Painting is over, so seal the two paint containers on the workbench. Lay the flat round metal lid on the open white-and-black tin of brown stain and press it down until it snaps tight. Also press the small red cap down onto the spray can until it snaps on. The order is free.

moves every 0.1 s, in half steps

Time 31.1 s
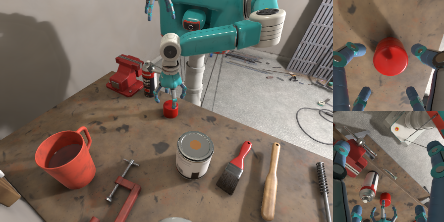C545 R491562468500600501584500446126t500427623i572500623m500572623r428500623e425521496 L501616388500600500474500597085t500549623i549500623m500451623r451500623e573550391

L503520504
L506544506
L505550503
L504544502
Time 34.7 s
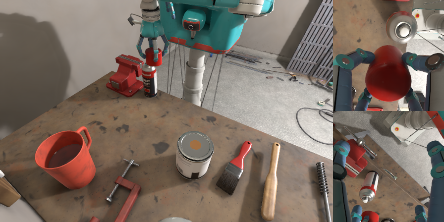C545 R491562468500600501584500446126t500427623i572500623m500572623r428500623e425521496 L484580412500600500474500597055t500533622i534500623m500465623r465500623e557531401

L450496566
L463506551
L479508530
L493504512
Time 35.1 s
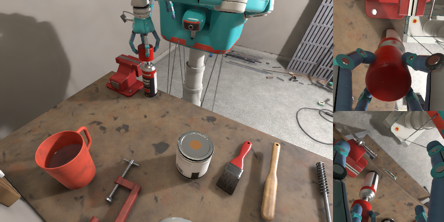C545 R491562468500600501584500446126t500427623i572500623m500572623r428500623e425521496 L476582422500600500474500597055t500533622i534500623m500465623r465500623e548532408

hold
hold
hold
L506512506
L510528508
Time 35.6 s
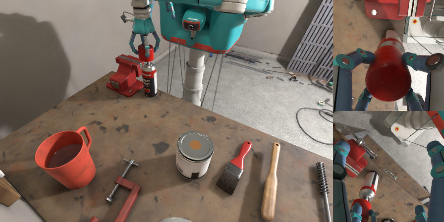C545 R491562468500600501584500446126t500427623i572500623m500572623r428500623e425521496 L477583422500600500474500597055t500533622i534500623m500465623r465500623e548532407

L509534505
L505532503
L504526502
L503520504
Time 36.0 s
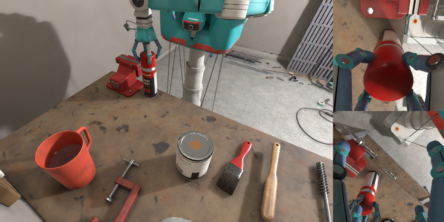C545 R491562468500600501584500446126t500427623i572500623m500572623r428500623e425521496 L478591422500600500474500597057t500534622i535500623m500464623r465500623e549536406

L501512503
L501506503
L502502501
hold
